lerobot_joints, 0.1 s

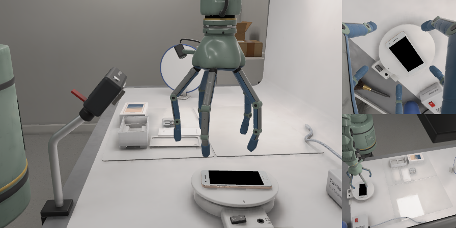R joints 47 18 3 18 -5 18 1, 363 -408 136, 0 0 -100, 64 -77 0, 136, tips 0 -74 192, 70 -23 191, 43 60 192, -44 60 192, -70 -23 191. Torso joints 173. Camera -144 -754 368, 70 65 -29, 67 -74 -1
{"j1.pos": 47.3, "j2.pos": 18.3, "j3.pos": 3.0, "j4.pos": 18.0, "j5.pos": -4.6, "j6.pos": 17.6, "j7.pos": 1.0, "grip.pos": 74, "thumb_x.pos": 0.0, "thumb_y.pos": -74.2, "thumb_z.pos": 191.7, "index_x.pos": 70.4, "index_y.pos": -22.9, "index_z.pos": 191.3, "middle_x.pos": 43.3, "middle_y.pos": 59.7, "middle_z.pos": 191.6, "ring_x.pos": -43.5, "ring_y.pos": 59.9, "ring_z.pos": 191.6, "little_x.pos": -70.3, "little_y.pos": -22.8, "little_z.pos": 191.4, "t1.pos": 172.9}

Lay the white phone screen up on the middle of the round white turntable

{"done": true}
